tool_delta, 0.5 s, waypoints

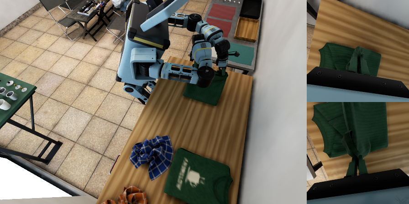R 277 890 834, 8 98 -18, -37 -14 -92, 7. L 467 885 748, 30 92 -26, -38 -14 -92, 6. Base. Camera 1852, -5 86 51, 100 5 0

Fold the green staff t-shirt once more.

R500492503500500500498 L499492503498499499499 B500500500
